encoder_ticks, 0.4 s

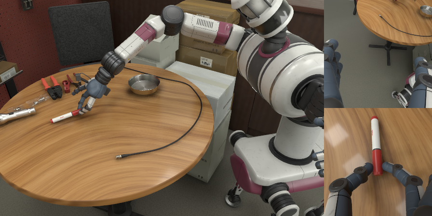R joints 144 26 51 68 90 34 -48, 930 -209 788, 64 9 -76, 15 -99 0, 14, tips 0 -17 145, 23 96 134, 0 15 147, -23 97 134. L joints 139 137 125 131 146 77 -118, 370 406 1040, 69 -51 -52, -58 -81 2, 126, tips 0 76 145, 23 -74 147, 0 -74 147, -23 -74 147. Torso joints 19. Camera 829 780 1464, -19 -79 -58, -97 23 1
3686,2338,2628,2827,3072,2434,1504,14,0,-17,145,23,96,134,0,15,147,-23,97,134,3628,3611,3466,3537,3710,2929,705,126,0,76,145,23,-74,147,0,-74,147,-23,-74,147,19

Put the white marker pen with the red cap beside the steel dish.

3699,2341,2581,2870,2893,2358,1701,0,0,-15,144,23,97,133,0,11,145,-23,97,134,3628,3611,3466,3537,3710,2928,705,126,0,76,145,23,-74,147,0,-74,147,-23,-74,147,19
